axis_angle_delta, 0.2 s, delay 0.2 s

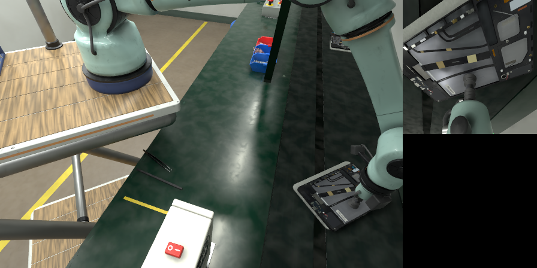R 690 -561 8, 0 0 -100, 98 -22 0, 40. Camera 226 -644 546, 30 63 -72, 90 -43 0

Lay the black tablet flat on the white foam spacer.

position: -0.4 0.6 4.7; rotation: -0.74 -0.67 0.01 7.9
